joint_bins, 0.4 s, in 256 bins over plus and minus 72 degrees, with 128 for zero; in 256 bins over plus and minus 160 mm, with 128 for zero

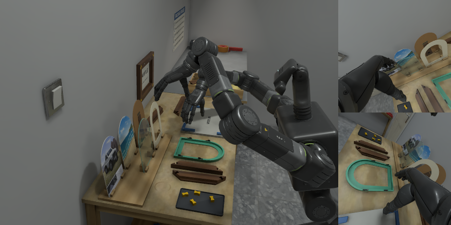R joints 116 64 -81 106 113 -69 -14, 500 -216 122, -2 6 -100, 52 85 4, 96, tips 15 -12 123, 21 106 124, 4 106 125, -13 107 122, -28 104 102. L joints 136 14 -73 68 -102 102 -128, 586 50 333, 0 0 -100, -100 0 0, 96, tips 15 12 123, 21 -106 124, 4 -106 125, -13 -107 122, -28 -104 102. Torso joints 128. Base. Camera 475 1156 804, 10 -90 -43, -99 -13 3

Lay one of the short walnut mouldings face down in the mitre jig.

136 123 119 129 129 129 125 255 128 128 128 128 128 128 128 128 128 128 128 128 128 128 128 128 128 128 128 128 128 128 255 128 128 128 128 128 128 128 128 128 128 128 128 128 128 128 128 128 128 128
